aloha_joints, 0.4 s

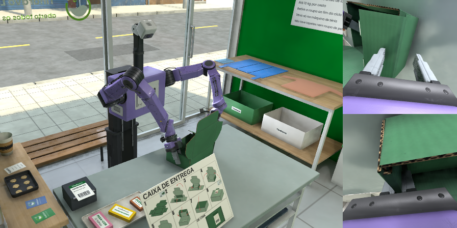R joints 133 7 27 119 -104 -34 123, 497 -109 33, 47 2 -88, -4 100 0, 13. L joints 117 57 46 109 -30 -49 36, 479 150 87, 3 -63 -78, -3 78 -63, 66. Torso joints 763. Base. Camera 1353 -1212 1001, -58 69 -44, 75 66 5
[2.051, 0.990, 0.796, 1.908, -0.526, -0.852, 0.631, 0.70, 2.322, 0.125, 0.475, 2.077, -1.809, -0.598, 2.140, 0.14, 0.763, 0.000, 0.000, 0.000]

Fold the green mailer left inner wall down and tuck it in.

[2.153, 0.752, 0.731, 1.905, -0.625, -0.836, 0.883, 0.43, 2.319, 0.121, 0.472, 2.070, -1.793, -0.590, 2.121, 0.00, 0.763, 0.000, 0.000, 0.000]
